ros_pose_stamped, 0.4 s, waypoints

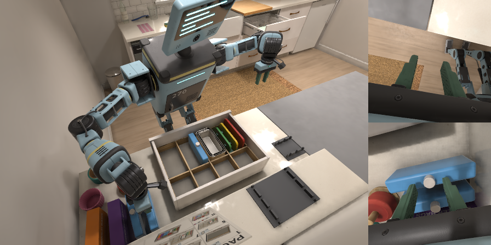R 532 -457 106, 0 0 -100, 99 -14 0, 44. L 300 390 196, 0 0 -100, -14 -99 0, 41. Base. Camera 825 -419 802, -60 32 -73, 52 85 -6
right_pose: {position: {x: 0.5317, y: -0.4566, z: 0.1061}, orientation: {x: 0.755, y: 0.656, z: -0.001, w: 0.001}}
right_gripper: {position: 0.0442}
left_pose: {position: {x: 0.2999, y: 0.3898, z: 0.1960}, orientation: {x: -0.997, y: 0.072, z: 0.001, w: 0.001}}
left_gripper: {position: 0.0405}
base: {forward: 0.0000, left: 0.0000, turn_left: 0.000}

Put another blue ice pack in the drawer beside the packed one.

right_pose: {position: {x: 0.5315, y: -0.4558, z: 0.0878}, orientation: {x: 0.755, y: 0.656, z: 0.000, w: 0.000}}
left_pose: {position: {x: 0.3000, y: 0.3898, z: 0.1960}, orientation: {x: -0.997, y: 0.072, z: 0.001, w: 0.001}}
